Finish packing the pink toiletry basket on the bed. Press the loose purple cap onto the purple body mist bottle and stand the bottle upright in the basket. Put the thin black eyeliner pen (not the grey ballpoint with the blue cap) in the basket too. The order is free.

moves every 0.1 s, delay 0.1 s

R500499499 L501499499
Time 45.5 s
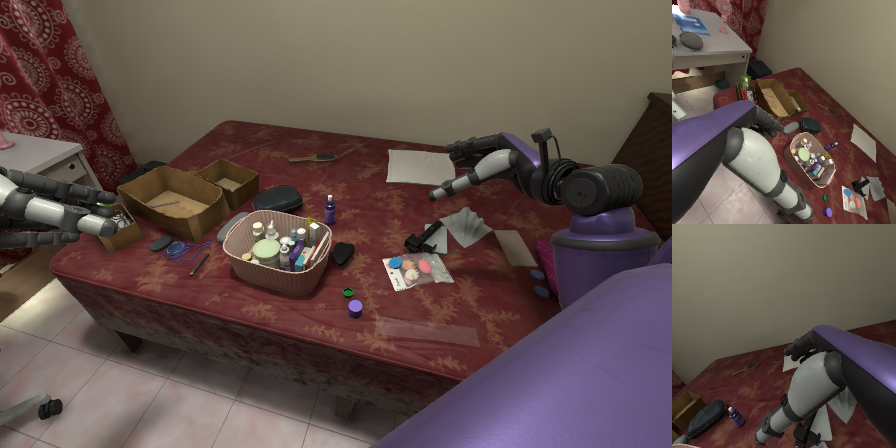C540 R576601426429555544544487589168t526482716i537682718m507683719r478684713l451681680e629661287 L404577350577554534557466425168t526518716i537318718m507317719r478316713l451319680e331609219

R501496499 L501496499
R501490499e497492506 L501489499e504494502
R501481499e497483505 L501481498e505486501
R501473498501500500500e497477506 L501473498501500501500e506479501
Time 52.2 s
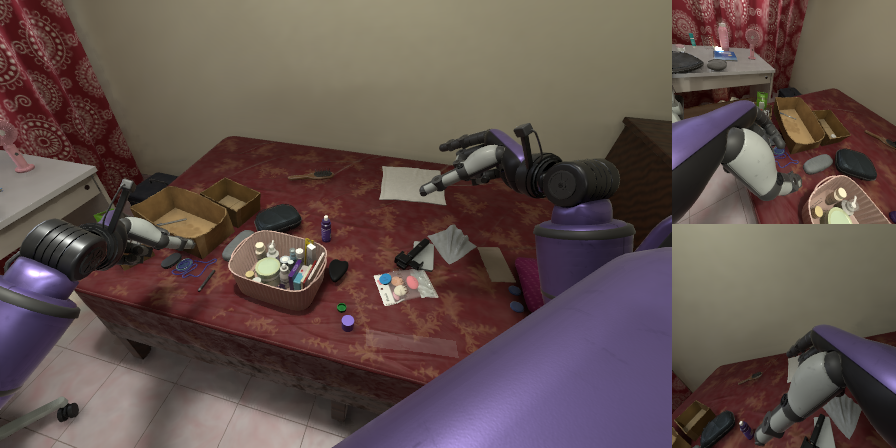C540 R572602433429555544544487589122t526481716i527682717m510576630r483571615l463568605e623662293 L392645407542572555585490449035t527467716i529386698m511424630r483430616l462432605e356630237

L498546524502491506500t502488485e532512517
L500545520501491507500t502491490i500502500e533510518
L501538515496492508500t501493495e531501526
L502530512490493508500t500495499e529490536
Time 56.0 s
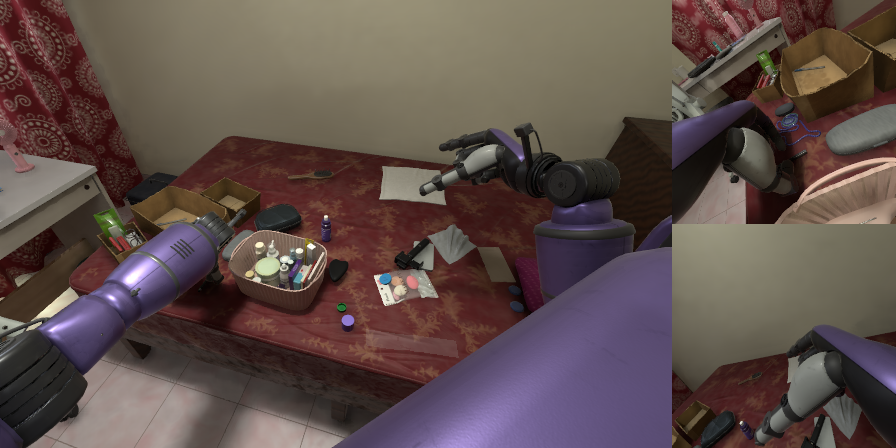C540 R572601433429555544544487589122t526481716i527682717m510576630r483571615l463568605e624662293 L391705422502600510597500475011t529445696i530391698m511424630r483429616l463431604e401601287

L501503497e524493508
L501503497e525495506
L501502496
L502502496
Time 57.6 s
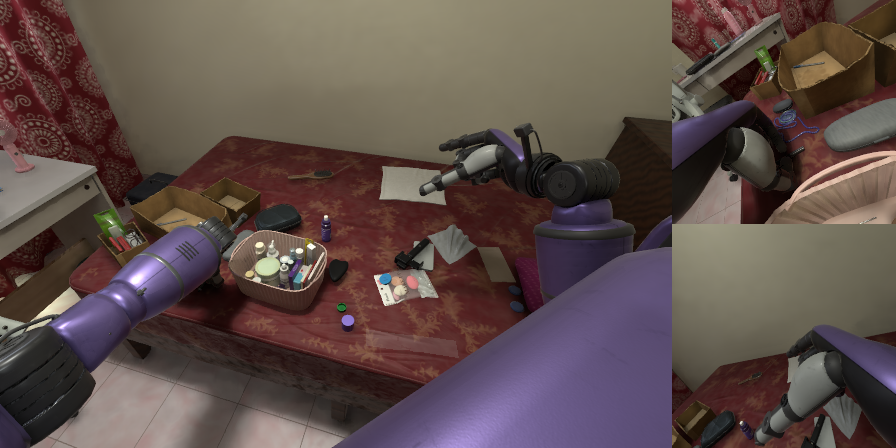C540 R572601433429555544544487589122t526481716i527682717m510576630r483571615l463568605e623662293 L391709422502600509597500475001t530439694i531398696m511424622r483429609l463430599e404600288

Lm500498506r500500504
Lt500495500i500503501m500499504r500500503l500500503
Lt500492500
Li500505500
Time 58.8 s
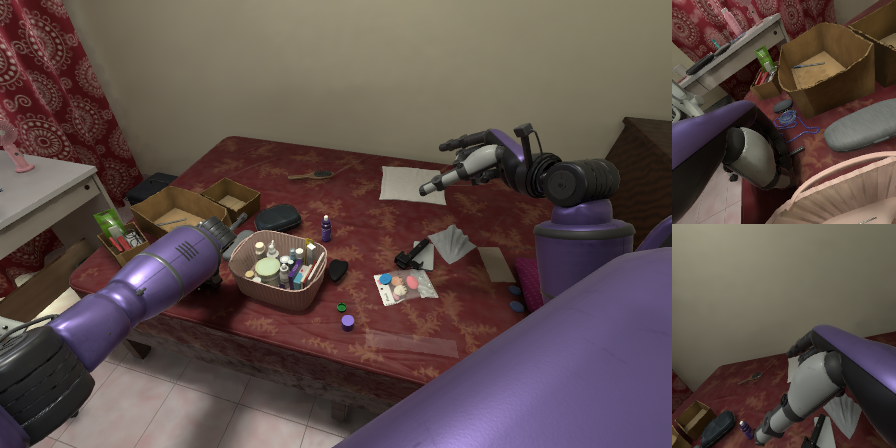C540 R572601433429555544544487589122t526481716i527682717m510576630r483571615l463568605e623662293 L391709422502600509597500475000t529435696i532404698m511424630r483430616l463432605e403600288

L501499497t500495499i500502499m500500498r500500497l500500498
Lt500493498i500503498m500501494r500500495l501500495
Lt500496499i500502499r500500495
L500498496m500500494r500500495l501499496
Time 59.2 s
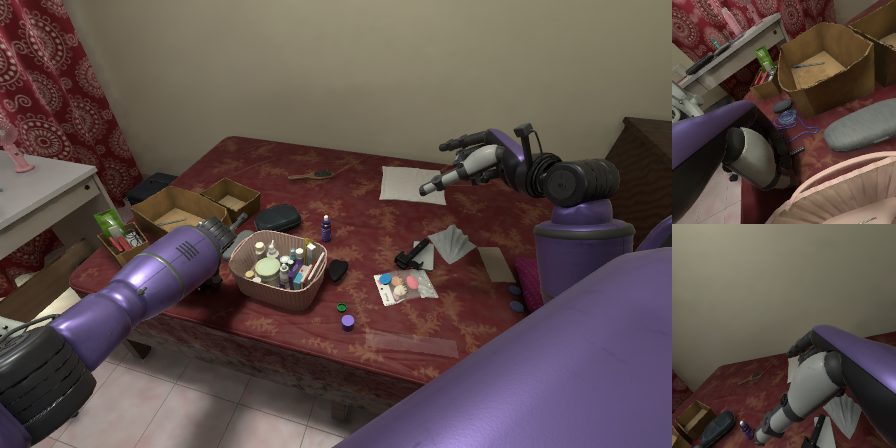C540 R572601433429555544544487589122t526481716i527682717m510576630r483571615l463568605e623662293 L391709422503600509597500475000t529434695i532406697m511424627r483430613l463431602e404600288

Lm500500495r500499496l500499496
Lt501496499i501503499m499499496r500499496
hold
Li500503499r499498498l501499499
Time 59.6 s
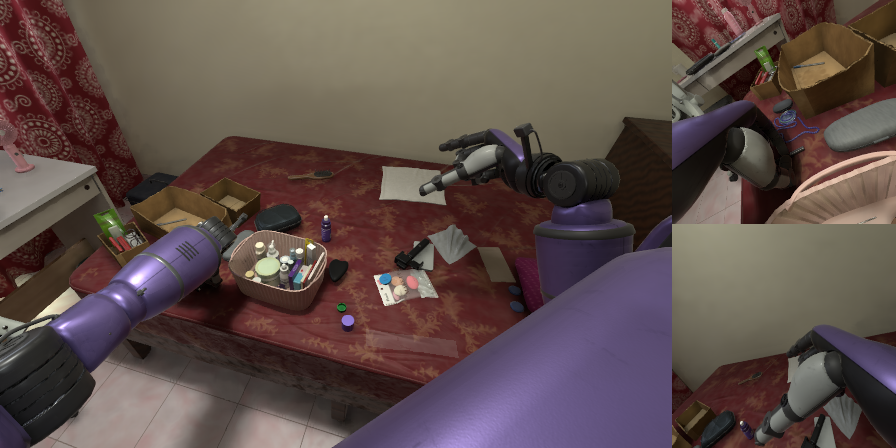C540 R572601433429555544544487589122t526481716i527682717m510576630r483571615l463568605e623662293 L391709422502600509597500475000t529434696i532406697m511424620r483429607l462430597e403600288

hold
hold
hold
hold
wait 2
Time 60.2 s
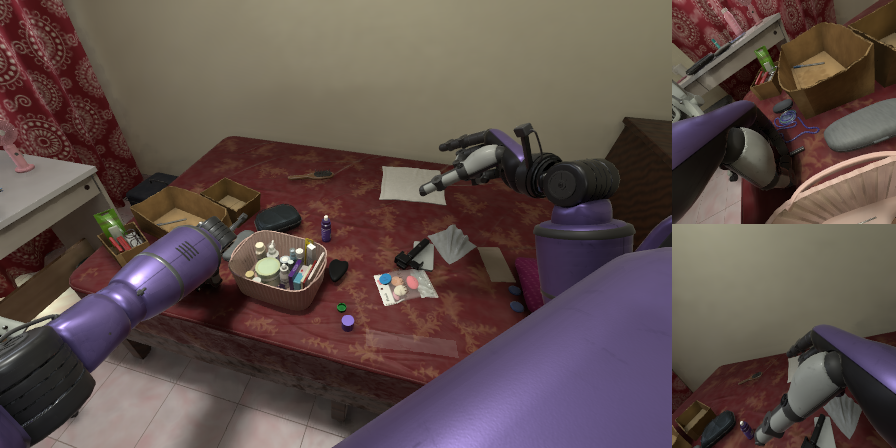C540 R572601433429555544544487589122t526481716i527682717m510576630r483571615l463568605e623662293 L391709422502600509597500475000t529434696i532406698m511423619r482428606l463429596e403600288

hold
hold
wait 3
L500496497
L500490497
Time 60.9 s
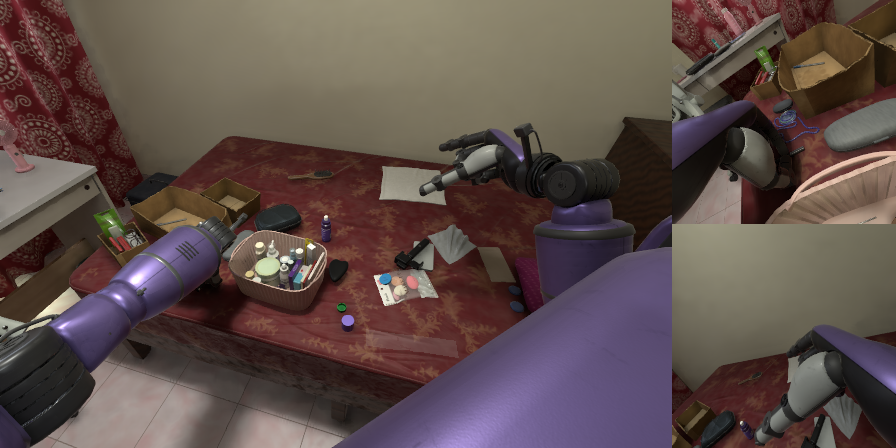C540 R572601433429555544544487589122t526481716i527682717m510576630r483571615l463568605e623662293 L391709422502600509597500475000t529434696i532406698m511423619r482428606l463429596e403600288

L501483498501500500500
L501477498504501499500e486495499
L500476498506502497500e471494494
L498476497507503496500e468495491
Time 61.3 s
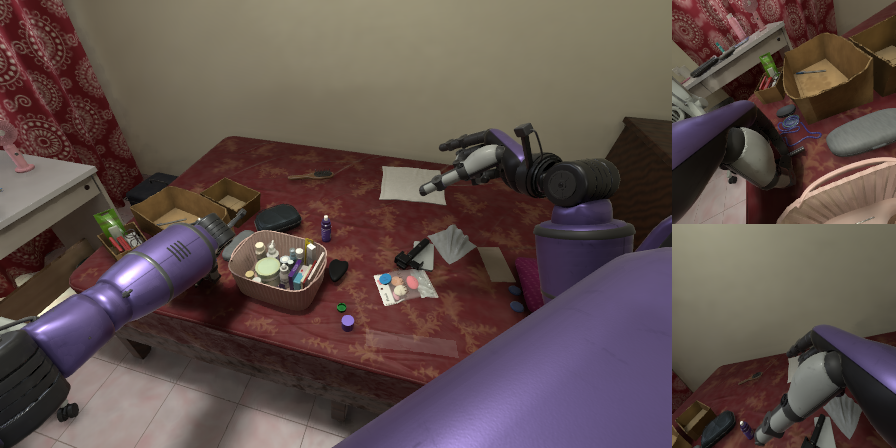C540 R572601433428555544544487589122t526481716i527682717m510576630r483571615l463568605e623662293 L391702421502599514597502475000t530433696i532406698m511423619r482428606l463429596e396600286

L498470497508504495500e465497487
L499463497510504494500e461498483
L499460496511504493500e461500480
L501461496513505493500e463502477
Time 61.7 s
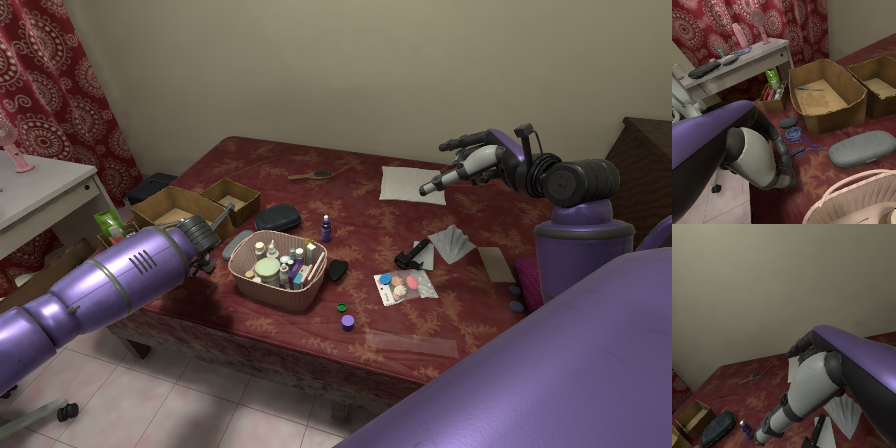C540 R572601433428555543544487589122t526481716i527682717m510576630r483571615l463568605e623662293 L391688421507595530596502471000t530433696i532406698m511423619r482428606l463429596e375599278

L507463496514506493500e468504477
L515467496513506493500e477506480
L526474498509507495500e490504491
L539479502501509498500e507497507
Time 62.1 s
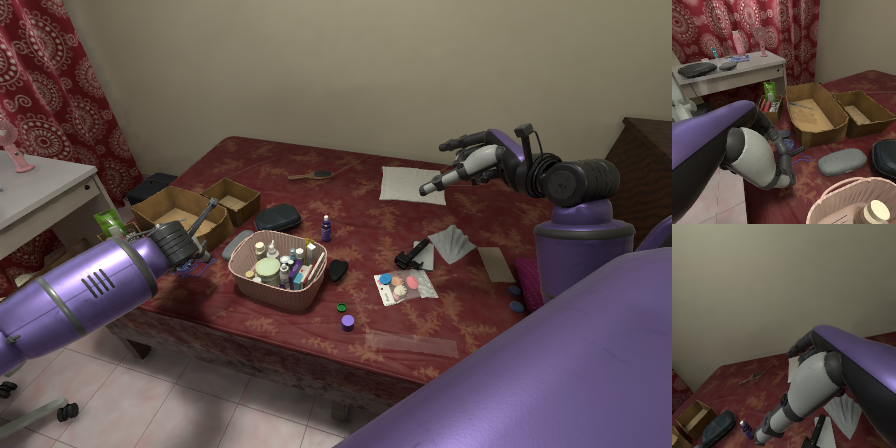C540 R572601433428555543544487589122t526481716i527682717m510576630r483571615l463568605e624662293 L395673421517587547593502464000t530433696i532406698m511423619r482428606l463429596e358600266

L549485503496510501500e520492519
L553492503495509502500e527492524
L552500502495508502500e530497523
L551504502495508502500e532500521
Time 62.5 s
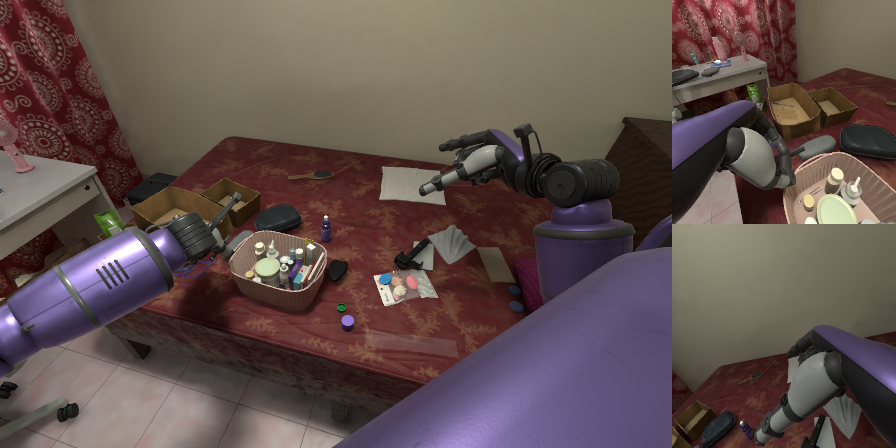C540 R572601433429555544544487589122t526481716i527682717m510576630r483571615l463568605e623662293 L416669422522589541587501451000t529433696i532406698m511423619r482428606l463429596e362597271

L550502502496509502500e531499519
L548500501497508502500e531498518
L541501500497506502500e528499515
L530502500498505501500
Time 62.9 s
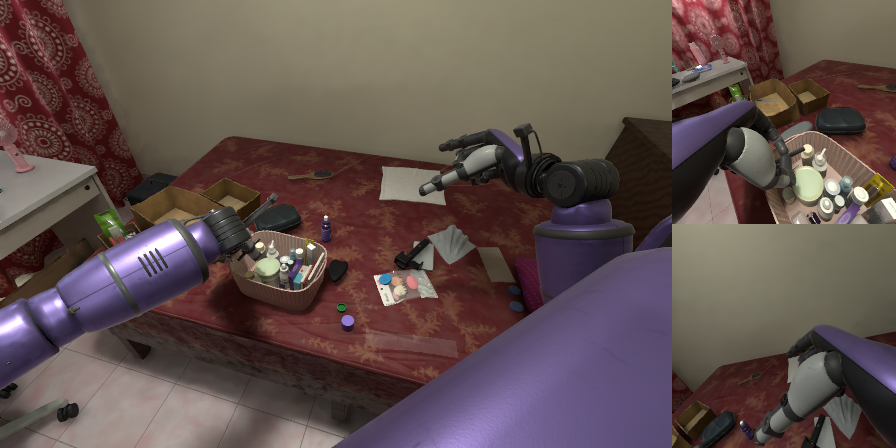C540 R572601433429555544544487589122t526481716i527682717m510576630r483571615l463568605e623662293 L437671422523592532581500442000t530433696i532406698m511423619r482428606l463429596e373596279

L518500499
L506498499500501500500
L501498499
hold
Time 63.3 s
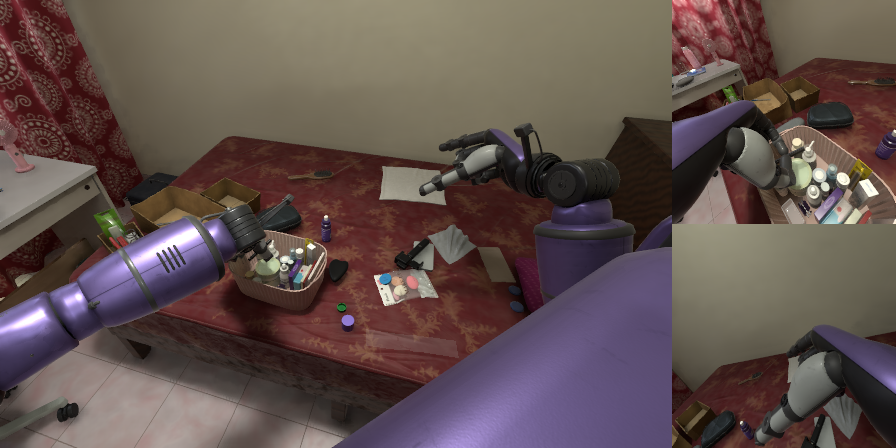C540 R572601433429555544544487589122t526481716i527682717m510576630r483571615l463568605e623662293 L443672422522593530579501439000t529433696i532406698m511423619r482428606l463429596e379595282

hold
hold
hold
L501498498
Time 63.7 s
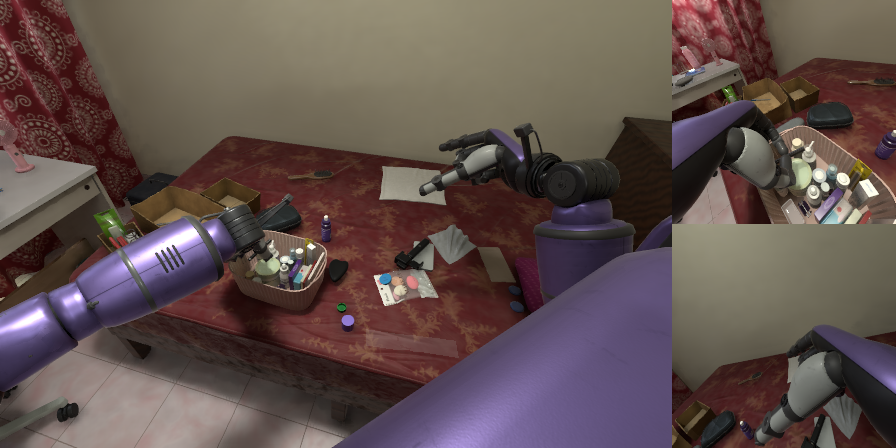C540 R572601433429555544544487589122t526481716i527682717m510576630r483571615l463568605e623662293 L443672422523593530579500439000t529433696i532406698m511423619r482428606l463429596e379595281

hold
hold
hold
hold
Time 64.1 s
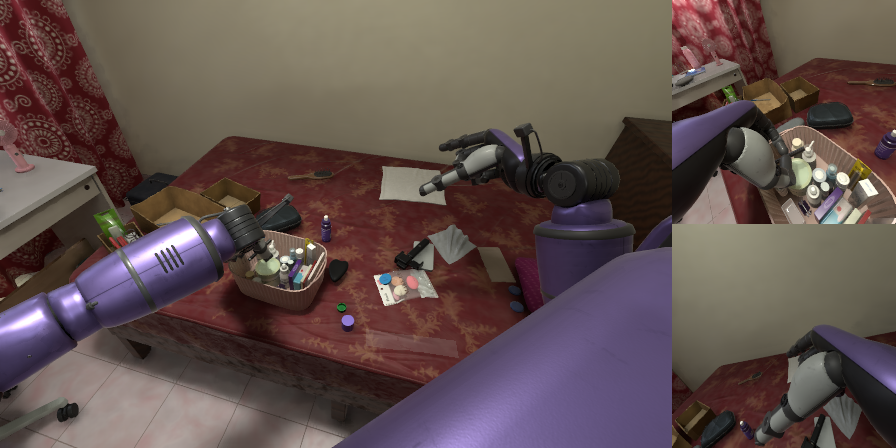C540 R572601433429555544544487589122t526481716i527682717m510576630r483571615l463568605e623662293 L443671422523593530579500439000t529433696i532406698m511423619r482428606l463429596e379595281

hold
L501498499
hold
hold
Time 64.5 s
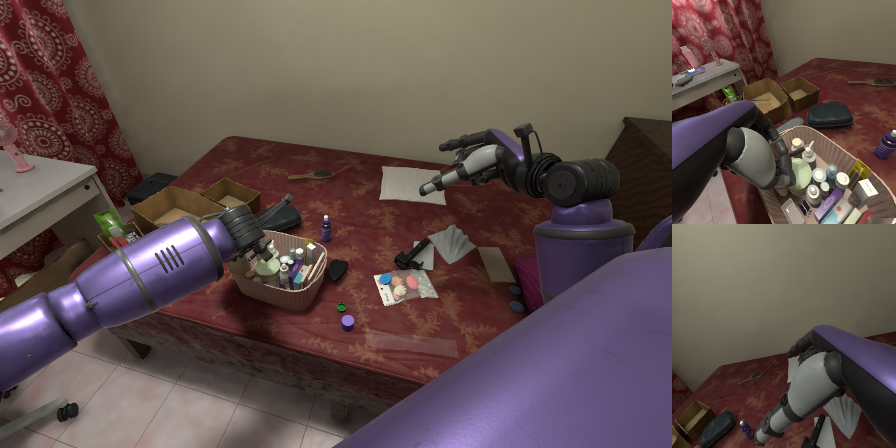C540 R572601433429555544544487589122t526481716i527682717m510576630r483571615l463568605e623662293 L443671422523593530579500439000t529433696i532406698m511423619r482428606l463429596e379595281

hold
hold
hold
hold
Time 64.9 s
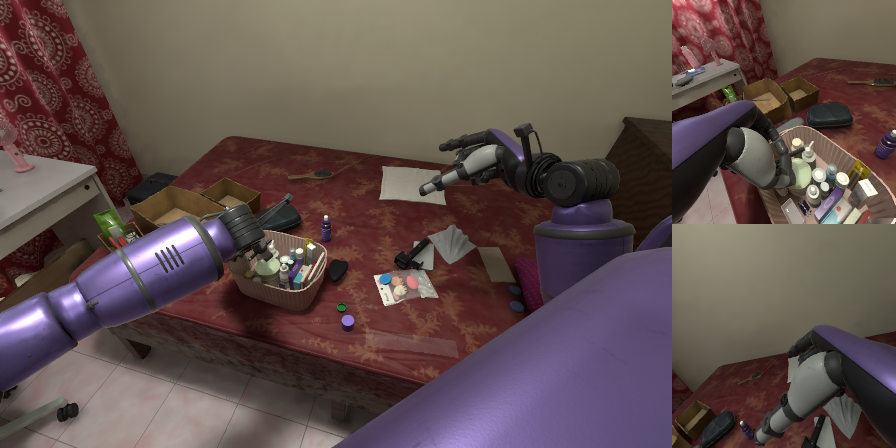C540 R572601433429555544544487589122t526481716i527682717m510576630r483571615l463568605e623662293 L443671422523593530579500439000t529433696i532406698m511423619r482428606l463429596e379595281

hold
hold
hold
hold
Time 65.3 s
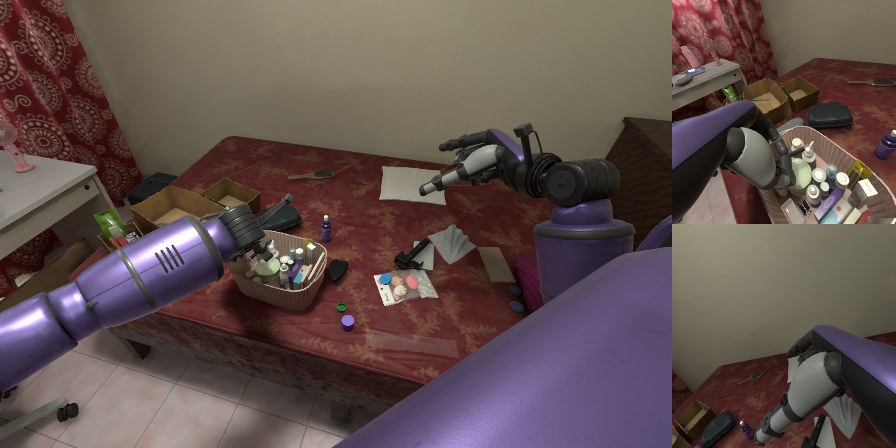C540 R572601433429555544544487589122t526481716i527682717m510576630r483571615l463568605e623662293 L443671422523593530579500439000t529433696i532406698m511423619r482428606l463429596e379595281

hold
hold
hold
hold
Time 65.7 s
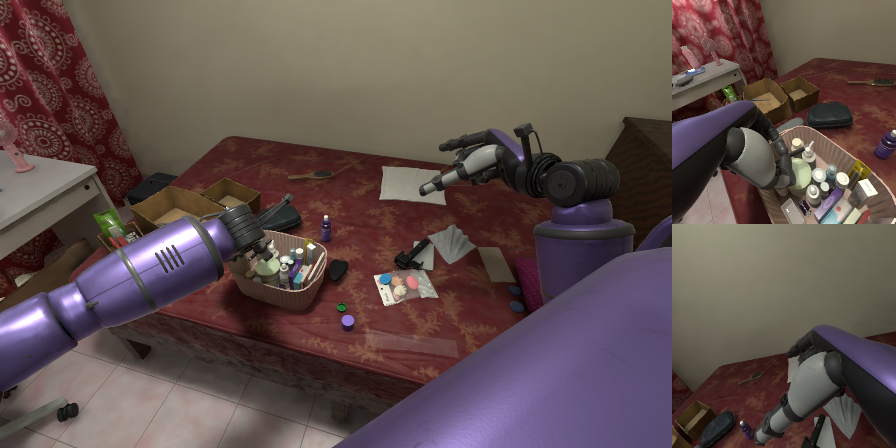C540 R572601433429555544544487589122t526481716i527682717m510576630r483571615l463568605e623662293 L443671422523593530579500439000t529433696i532406698m511423619r482428606l463429596e379595281

hold
hold
Lt500497498i501504498m500500499
hold
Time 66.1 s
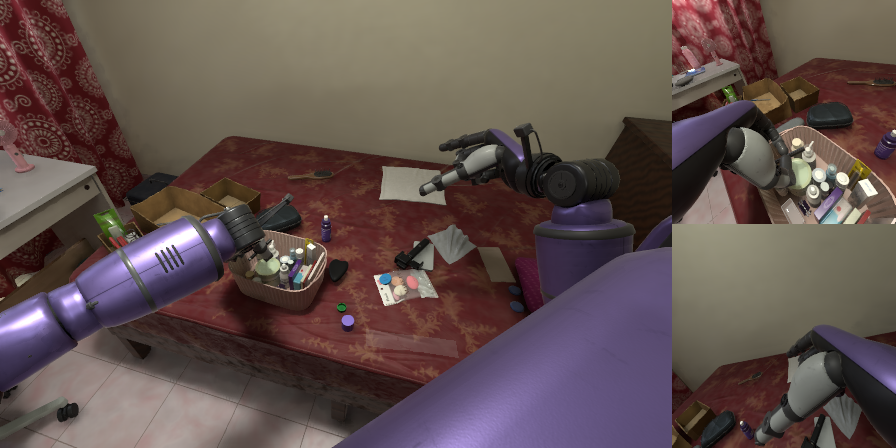C540 R572601433429555544544487589122t526481716i527682717m510576630r483571615l463568605e623662293 L443671422523593530579500439000t529433696i532406698m511423619r482428606l463429596e379595281

hold
hold
hold
hold
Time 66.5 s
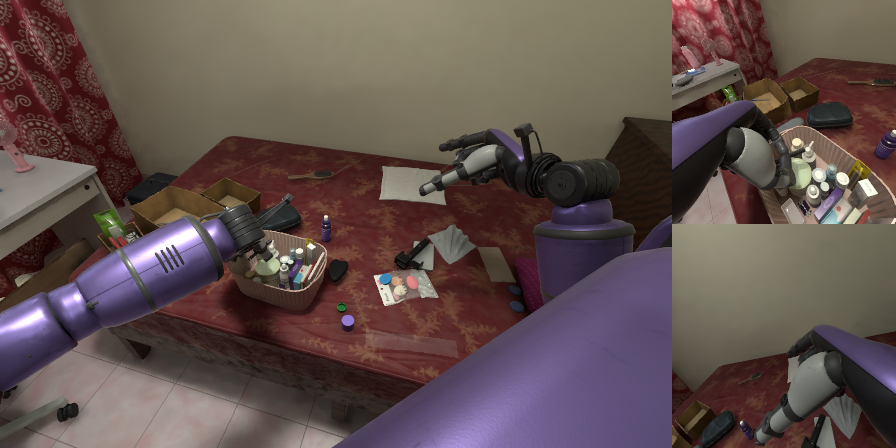C540 R572601433429555544544487589122t526481716i527682717m510576630r483571615l463568605e623662293 L443671422523593530579500439000t529433695i532407698m511423618r482428606l463429596e379595281

hold
hold
hold
hold
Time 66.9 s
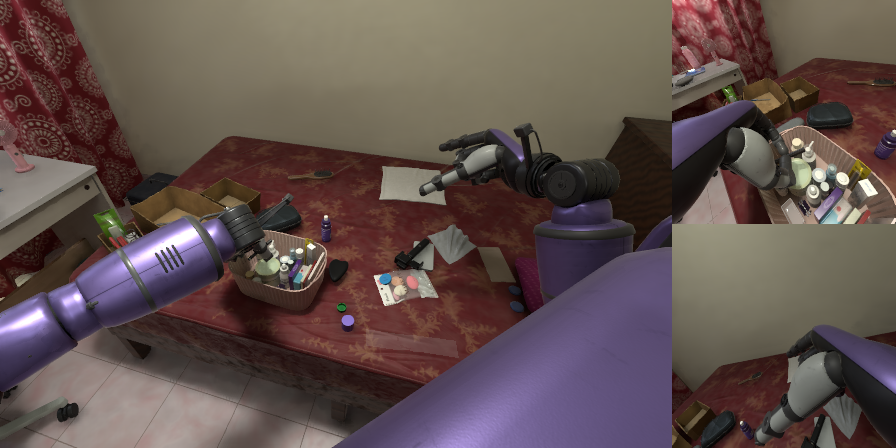C540 R572601433429555544544487589122t526481716i527682717m510576630r483571615l463568605e623662293 L443671422523593530579500439000t529433695i532407698m511423618r482428606l463429596e379595281

hold
hold
hold
hold
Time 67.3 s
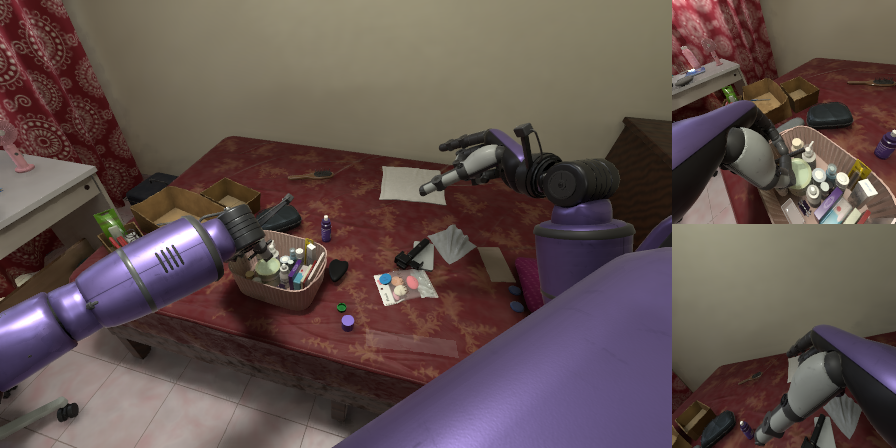C540 R572601433429555544544487589122t526481716i527682717m510576630r483571615l463568605e623662293 L443671422523593530579500439000t529433695i532407698m511423618r482428606l463429596e379595281

hold
hold
hold
hold
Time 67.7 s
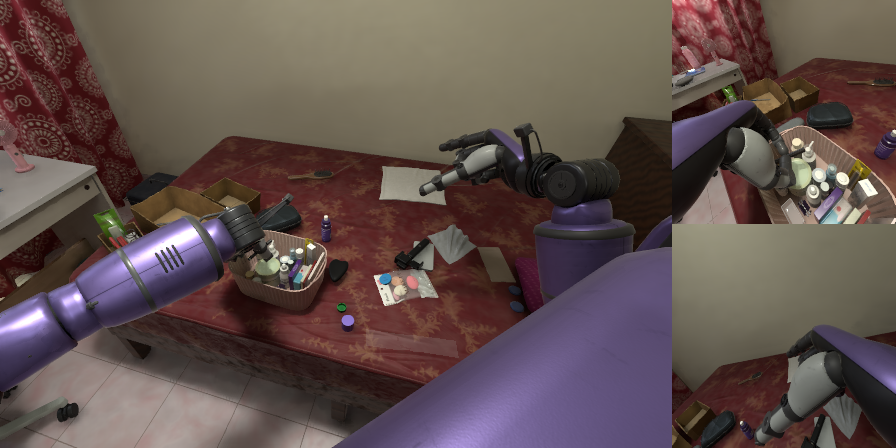C540 R572601433429555544544487589122t526481716i527682717m510576630r483571615l463568605e623662293 L443671422523593530579500439000t529433695i532407698m511423618r482428606l463429596e379595281

hold
hold
L501502499498500502500
L502506499495499504500
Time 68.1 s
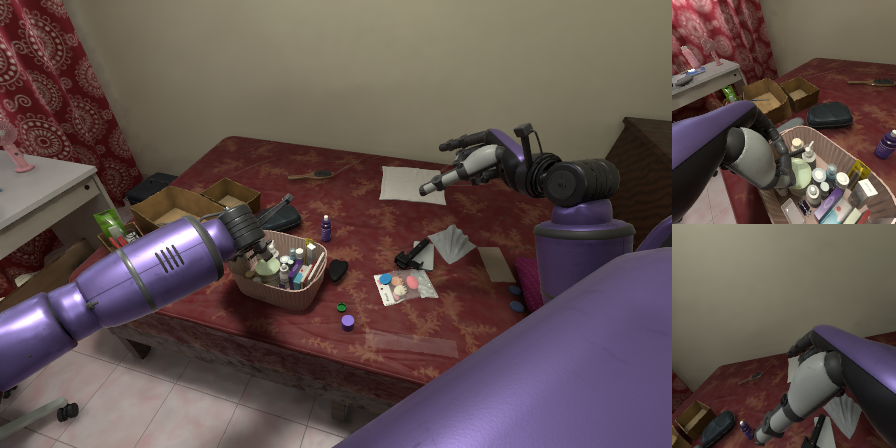C540 R572601433429555544544487589122t526481716i527682717m510576630r483571615l463568605e623662293 L443671422522593530579500439000t529433695i532407698m511423618r482428606l463429596e379595281

L504511499492498506500
L504514498490497508500
L504515499489497509500
L504515499489498509500
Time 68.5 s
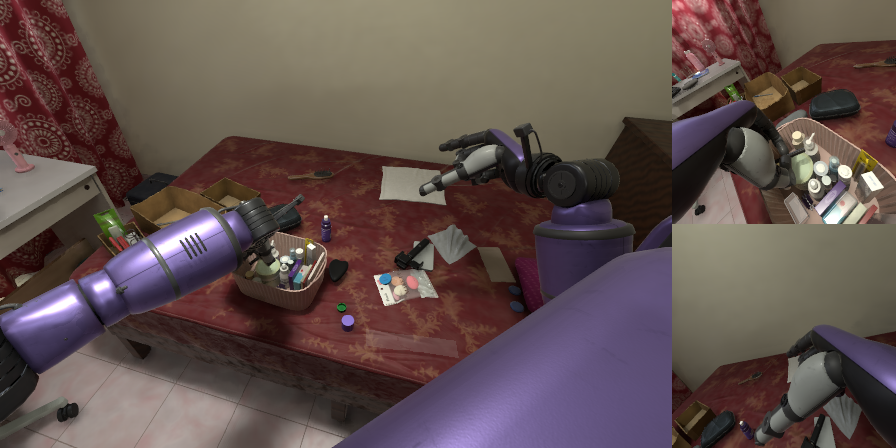C540 R572601433429555544544487589122t526481716i527682717m510576630r483571615l463568605e623662293 L444678421514597518581499441000t529433695i532407698m511423618r482428606l463429596e388593286

L503517498493498507500e540496512
L501518498
L499515498
L499511498501500501500
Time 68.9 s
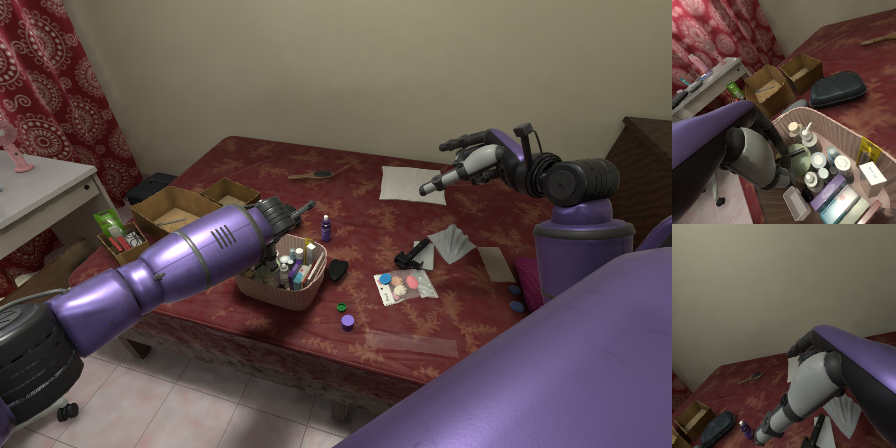C540 R572601433429555544544487589122t526481716i527682717m510576630r483571615l463568605e623662293 L444686420506599508582499443000t529433695i532407698m511423618r482428606l463429596e402591291

L500508498
L501507499
L500504499
hold
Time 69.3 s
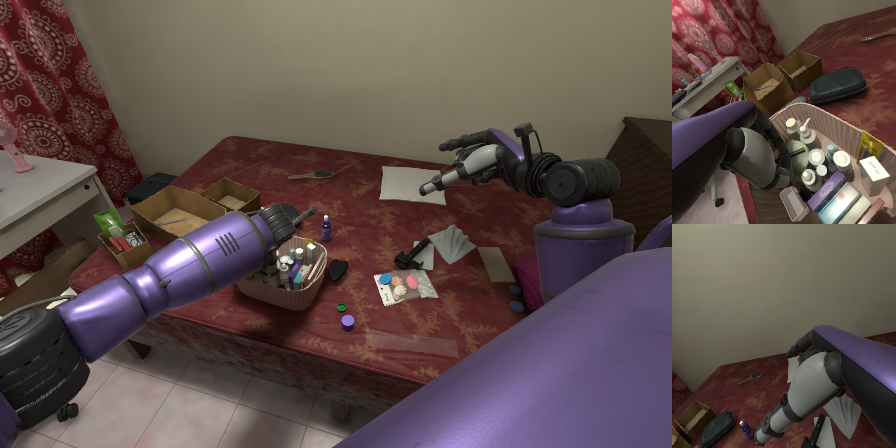C540 R572601433429555544544487589122t526481716i527682717m510576630r483571615l463568605e624662293 L444690420506599509582500443000t529433695i532407698m511423618r482428606l463429596e404594291

hold
hold
hold
Lt500498500i500502499
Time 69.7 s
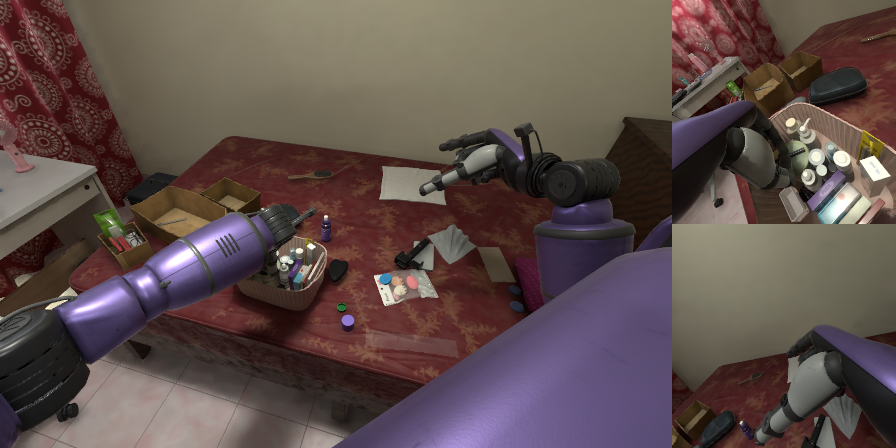C540 R572601433429555544544487589122t526481716i527682717m510576630r483571615l463568605e623662293 L444690420506599509582501443000t529433695i532407698m511423618r482428606l463429596e404594290

Lt500499500i500501500l501500500
Lt500501500i500499500l500500501
Lt500503500i500497500l500500501
Lt500504500i499496500l501500500
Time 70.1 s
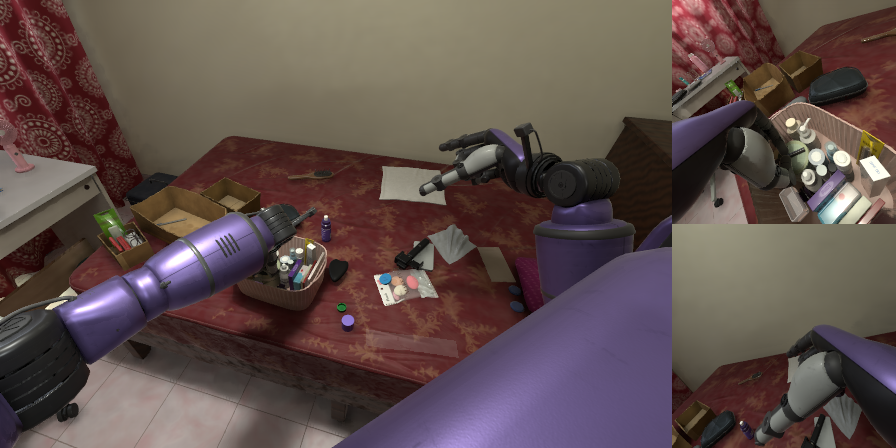C540 R572601433429555544544487589122t526481716i527682717m510576630r483571615l463568605e623662293 L444690420506599509582500443000t529434696i532406698m511423618r482428606l462429596e404594290

Lt500506500i499492500m500500502r500501502l501501501
Lt500503500i499493500m500501505r500500503l501502504
Li499495500m500501508r500500503l501502505
Lm500502506r500500504l501502504
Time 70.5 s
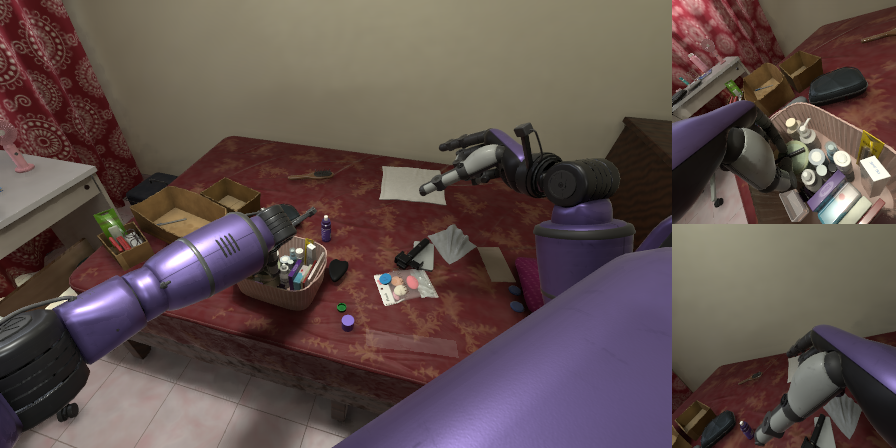C540 R572601433429555544544487589122t526481716i527682717m510576630r483571615l463568605e624662293 L444690420506599509582501443002t529439696i531398698m511424622r482428608l462431599e404594290

Lm500500504r500500504l501500503
Lm500499504r500500504l501500503
Lr500500503
Lr500501503
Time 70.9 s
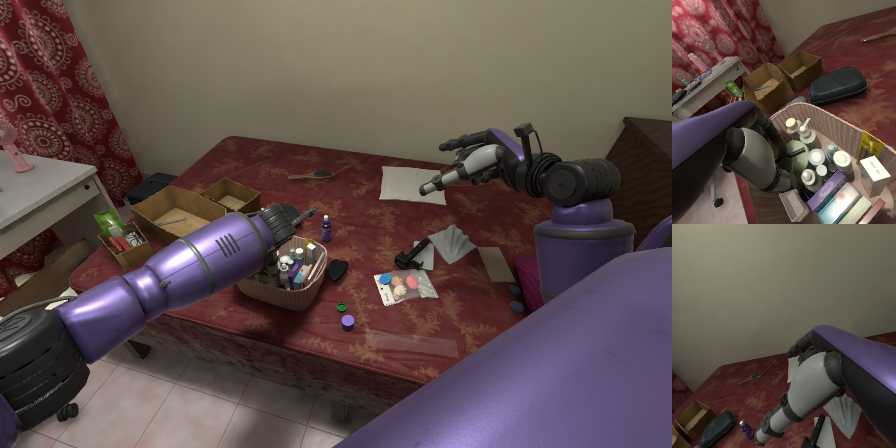C540 R572601433429555544544487589122t526481716i527682717m510576630r483571615l463568605e623662293 L444690420506599509582500443003t529439696i531396698m511425628r482428613l463432604e404594290

hold
hold
hold
hold
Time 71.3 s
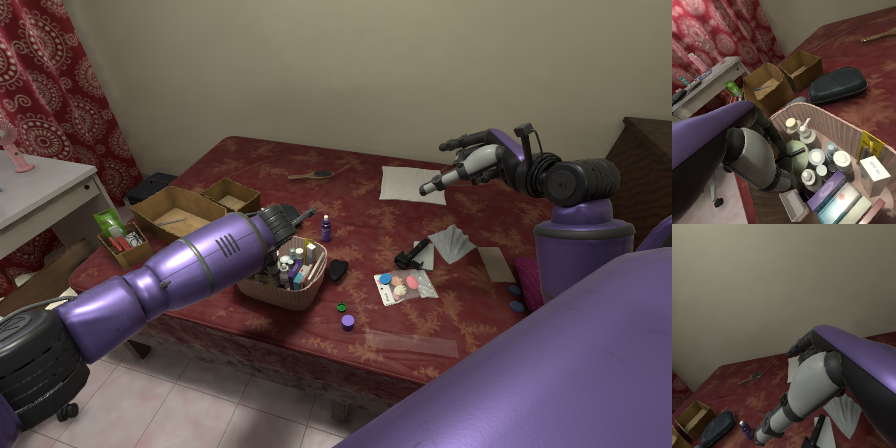C540 R572601433429555544544487589122t526481716i527682717m510576630r483571615l463568605e624662293 L444690420506599509582500443003t529439696i531396698m511424629r483429615l463432604e404594290

hold
hold
hold
hold
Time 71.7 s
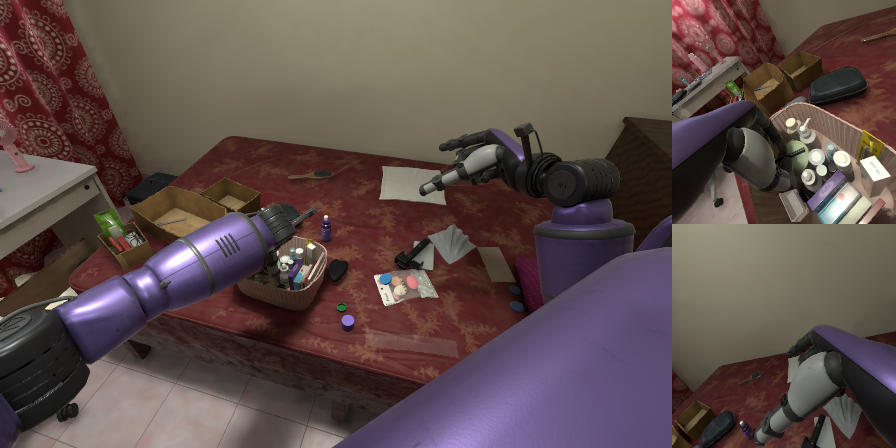C540 R572601433429555544544487589122t526481716i527682717m510576630r483571615l463568605e624662293 L444690420506599509582500443003t529439696i531396698m511424629r483429615l463432604e404594290

hold
R495506494499501499500t500504501i499489502 L500489499
R489515489498503498500t500512502i499482502 L500479498501500500500
R481527491496505498500t500512501i500484501 L500467498503498499500e493490501
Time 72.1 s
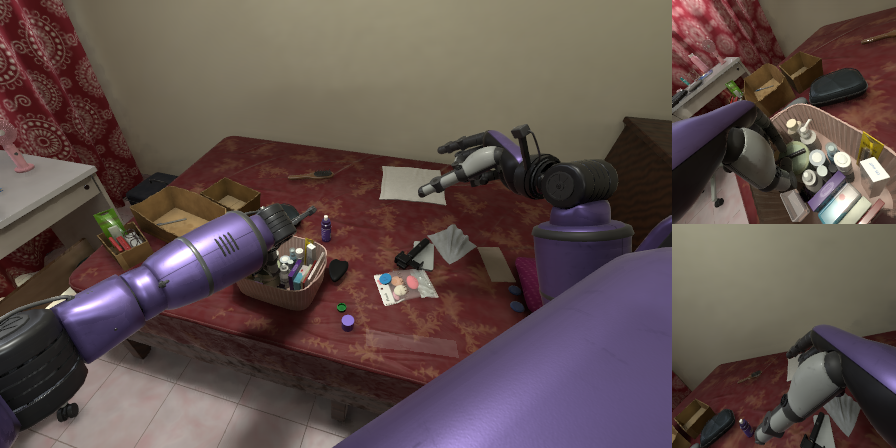C540 R571603432430556544545487588115t526484717i526674719m510576630r483571615l463568604e623662293 L444687420506599510582501443003t529439696i531396698m511424629r483429615l463432604e403594290

R474537495495507497500t500513500i500489500 L499460495505495497500e487489501
R468541495494507496500t499510500i500489500 L494455491508493496500e476492496
R465540490493507496500t500512500i500488500 L486457483509493496500e467497491
R464536484494506496500t500512500i500488500e479506492 L475467474509493496500e458504483
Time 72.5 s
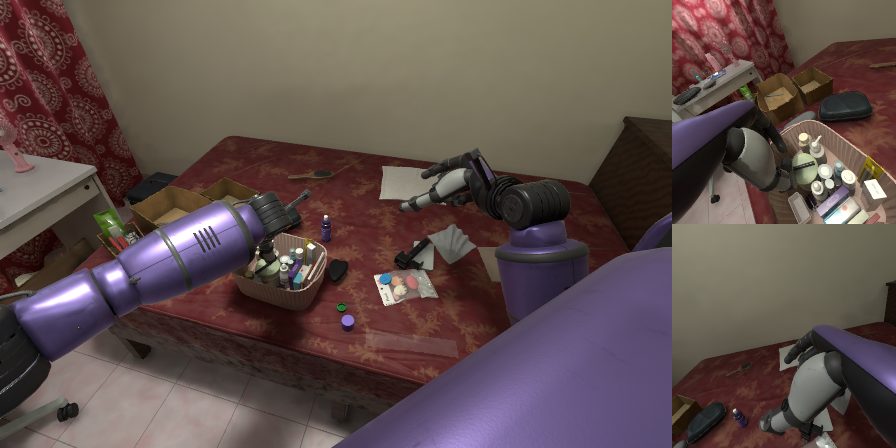C540 R560620429437562547554491584089t526501718i526656720m510576630r483571615l463568604e612667285 L442670418508597522587504450003t529439696i531396698m511424629r483429615l463432604e393590289

R463536480494505496500t500511500i500488500e497502493 L467481467507493496500e454510476
R464535477494505496500t500510500i500488500e509499497 L462492462506493495500e453514471
R464533474494504497500t500510500i500488500e502499499 L461494461506493495500e455514468
R465532472493503497500t500510500i500488500e503499503 L461495461506493496500e458514466
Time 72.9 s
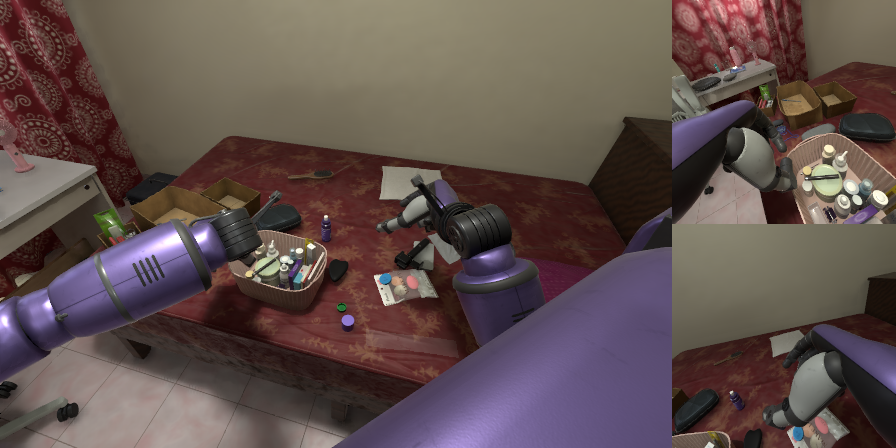C540 R545635421447569549563494578067t526515718i526640719m510576630r483571615l463568604e608669277 L428661405511592538592506460003t529439696i531396698m511424629r483429615l463432604e371593278

R466533470493502498500t500510500i500495500e499499504 L462495461506493497500e462513465
R468532469493502498500t500510500i500495500e503499507 L462495461506493497500e464512464
R469532467493502498500t500510500i500496500e496501503 L462495461506493497500e466511462
R472533466493502497500t500499500i500498500e498500503 L462495461506493497500e467510460
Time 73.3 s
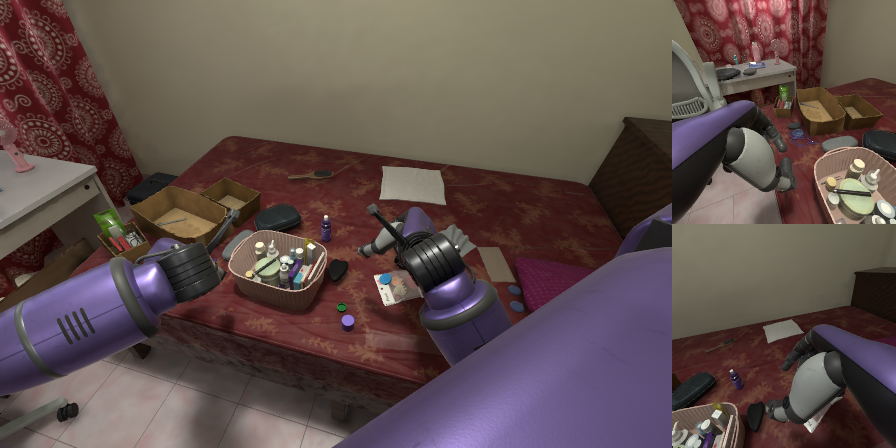C540 R531649408453574549569496572049t526528718i527631720m510576630r483571615l463568604e608669272 L412658389511585551595505471003t529439696i531396698m511424629r483429615l463432604e352599262

R475534463493501498500t500507499i500489499m501500498r500500498l501501498e501500502 L462495461507493497500e469509459
R482534461493502498500t500503500i500498500m501500500r500500501l501500500e500500497 L462495461507493497500e471508457
R488535460493502498500t500505500m500500501r500500501e507499500 L462495461507493497500e473507456
R494535461493501498500t500502500l500500501e510498496 L464495462507493497500e476506457
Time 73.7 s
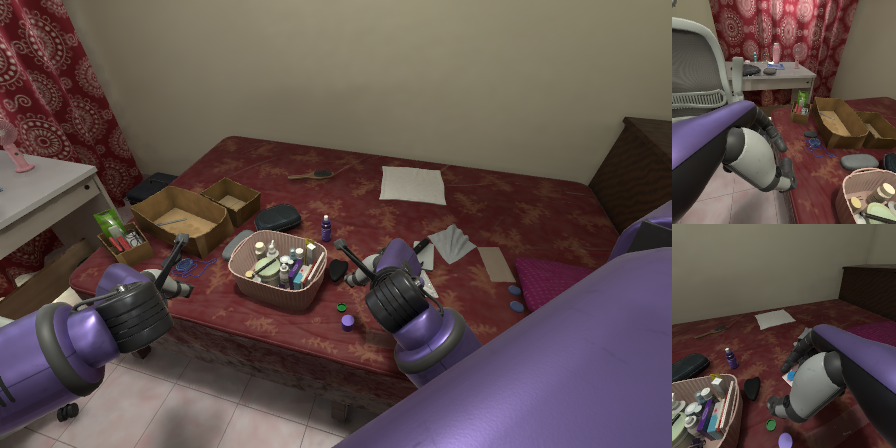C540 R522663392459578547574497568041t526534718i527626719m511576629r483570615l463568604e608670267 L396655373510578562598503480003t529439696i531396698m511424629r483429615l463432604e337602242

R498535463494501498500e506499486 L467496465507493497500e480505460
R498536468e505498480 L475496474506494498500e487503470
R496535474e505498482 L483497483504496499500e492501482
R496531484e502499490 L493499492e498501494
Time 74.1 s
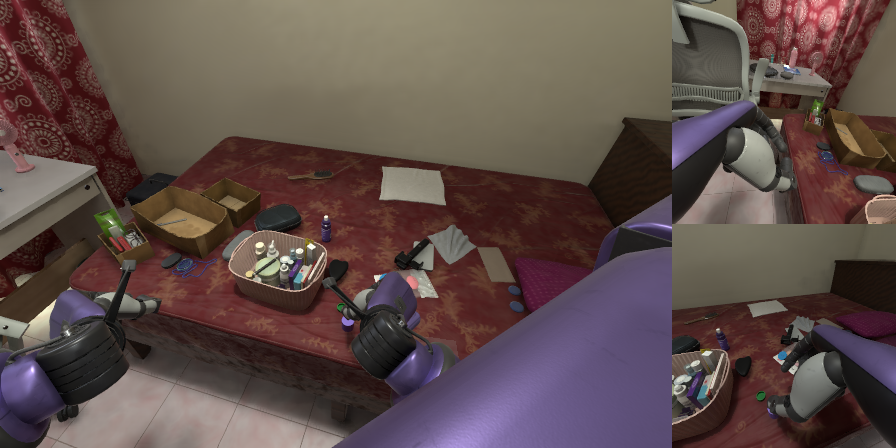C540 R521678378463581545576498565040t526536717i527628720m511576630r483570616l463568605e614668258 L383653362508570571599500488003t529439696i531396698m511424629r483429615l463432604e327604225

R496522490e498500498 L498500497
R498510495
hold
hold
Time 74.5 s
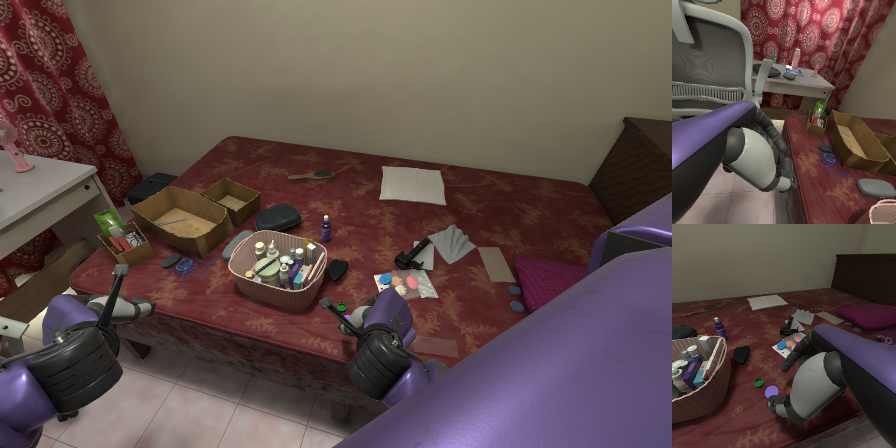C540 R519686374462581544575499566040t526536717i527628720m511576630r483570616l463568605e616667252 L381653360507570571599500489003t529439696i531396698m511424629r483429615l463432604e326604222

hold
R500500499499500500500
hold
hold
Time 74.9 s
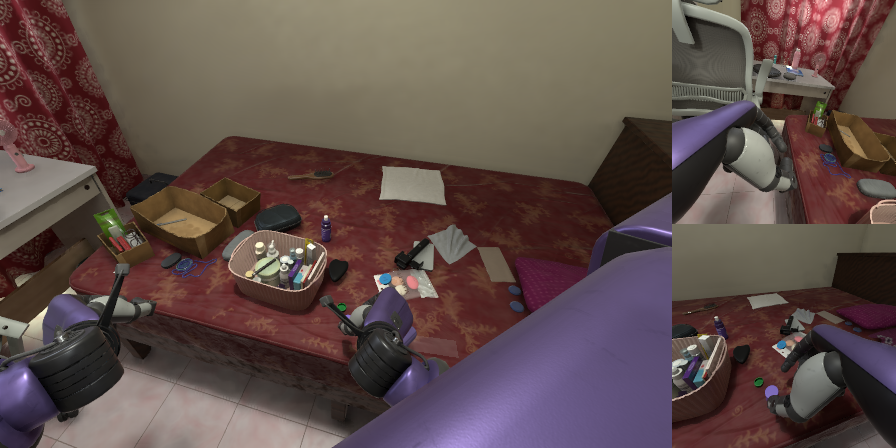C540 R519686374462582543575500566040t526536717i527628720m511576630r483570616l463568605e616667252 L381653360507570571599500490003t529439696i531396698m511424629r483429615l463432604e326604222

hold
hold
R497506503t500506500i499495500
R493514506
R491520507i500494500
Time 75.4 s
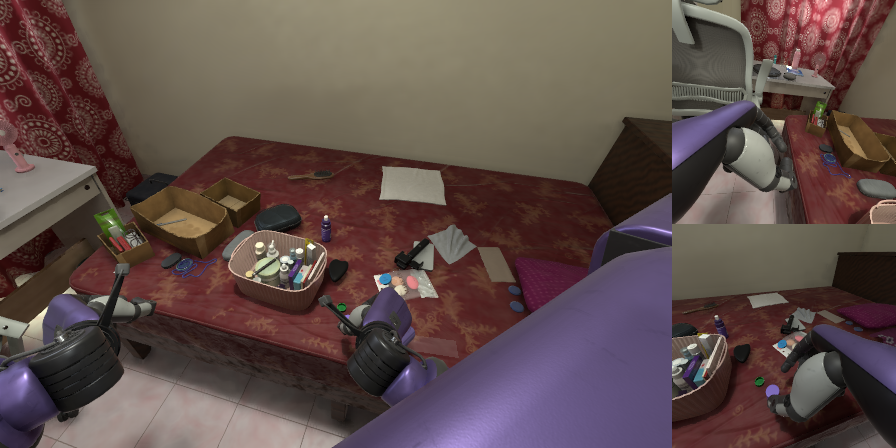C540 R518688375462582543575500566036t526539717i526626720m511576630r483570616l463568605e615667253 L381653360507570571599500490003t529439696i531396698m511424629r483429615l463432604e326604222

R492521506t500507499i500494499m500500499r500500499l500500499e491503509
R494519504t500501500i500498499m500501500r499500500l501500500e493502510
R496516504m500500501
R497514503m500500501
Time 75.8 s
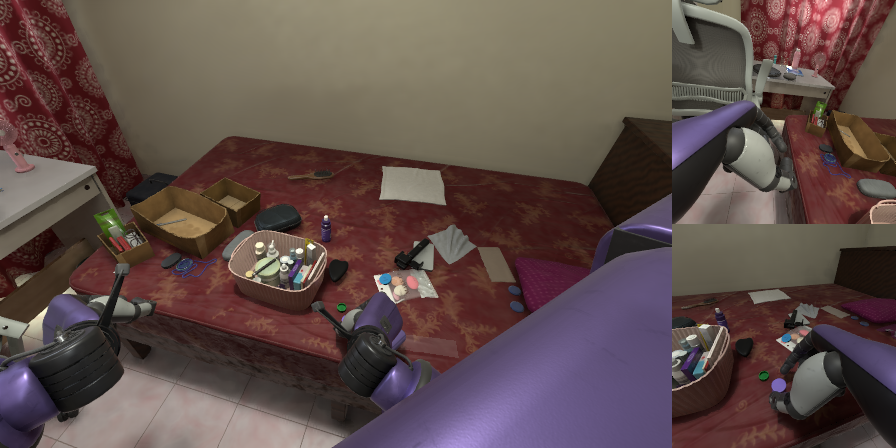C540 R514697378462582543575500566028t526544717i527621719m511576629r482570615l463568604e613668254 L381653360507570571599500490003t529439696i531396698m511424629r483429615l463432604e326604222

R498512501i500500501
R500507500
Rr501500500
R501499499
